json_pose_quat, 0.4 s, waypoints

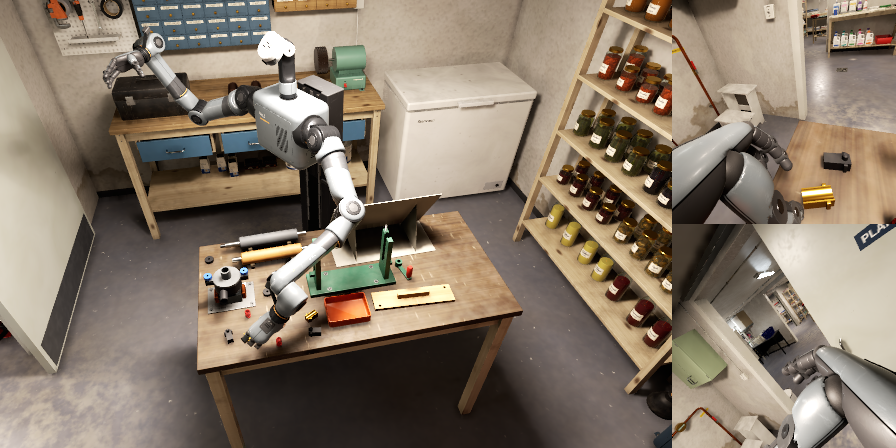R 487 -379 629, 43 85 -29, 89 -45 1, 96, tips 17 -13 122, 29 106 123, 6 107 125, -18 107 121. L 610 471 70, 0 -44 -90, -99 -15 7, 22, tips 16 -20 124, 26 -73 125, 6 -43 75, -13 -40 67. Base. Camera 997 1244 1288, -52 -54 -66, -72 69 1
{"right": {"position": [0.487, -0.379, 0.629], "rotation": [0.309, -0.683, -0.423, -0.509], "gripper": 0.096, "thumb": [0.017, -0.013, 0.122], "index": [0.029, 0.106, 0.123], "middle": [0.006, 0.107, 0.125], "ring": [-0.018, 0.107, 0.121]}, "left": {"position": [0.610, 0.471, 0.070], "rotation": [0.171, 0.744, -0.630, 0.145], "gripper": 0.022, "thumb": [0.016, -0.020, 0.124], "index": [0.026, -0.073, 0.125], "middle": [0.006, -0.043, 0.075], "ring": [-0.013, -0.040, 0.067]}, "base": [0.000, 0.000, 0.000]}

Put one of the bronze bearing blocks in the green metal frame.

{"left": {"position": [0.610, 0.449, 0.020], "rotation": [0.171, 0.748, -0.625, 0.146], "index": [0.026, -0.074, 0.125], "middle": [0.006, -0.044, 0.075], "ring": [-0.013, -0.041, 0.067]}}
